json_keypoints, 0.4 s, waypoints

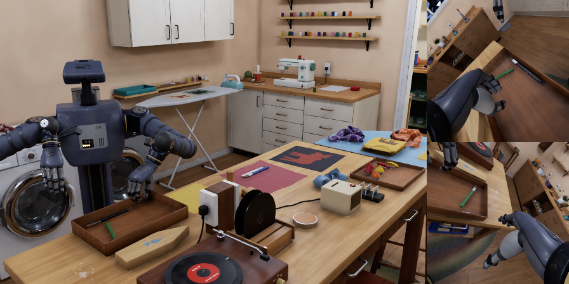R 485 -153 152, 0 0 -100, 100 0 0, 96, tips 15 -12 123, 21 106 124, 4 106 125, -13 107 122, -28 104 102. L 612 117 108, -1 0 -100, -27 96 0, 25, tips 15 -27 125, 21 -67 125, 4 -67 125, -12 -67 121, -27 -68 109. Base. Camera 1966 -92 734, -90 33 -30, 35 94 -2
{"right": {"points": [485.1, -152.6, 271.7, 427.1, -152.7, 151.7, 543.1, -152.8, 151.7], "thumb": [14.9, -12.0, 123.1], "index": [21.1, 105.6, 124.2], "middle": [3.9, 106.3, 125.3], "ring": [-12.5, 106.7, 121.6], "little": [-28.2, 104.3, 102.2]}, "left": {"points": [612.9, 116.4, 227.5, 605.8, 138.0, 107.6, 617.9, 95.1, 107.5], "thumb": [15.1, -27.1, 124.5], "index": [21.1, -66.5, 125.1], "middle": [4.2, -66.8, 125.4], "ring": [-12.2, -67.2, 121.4], "little": [-27.2, -68.5, 108.7]}, "base": [0.0, 0.0, 0.000]}

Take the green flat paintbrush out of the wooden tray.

{"right": {"points": [485.1, -152.8, 271.7, 427.1, -152.8, 151.7, 543.1, -152.9, 151.6]}, "left": {"points": [667.0, 8.7, 189.6, 666.4, 30.7, 69.5, 667.6, -14.0, 69.7], "thumb": [15.1, -26.6, 124.3], "middle": [4.2, -66.3, 125.0], "ring": [-12.2, -67.2, 121.3], "little": [-27.1, -68.6, 108.7]}}
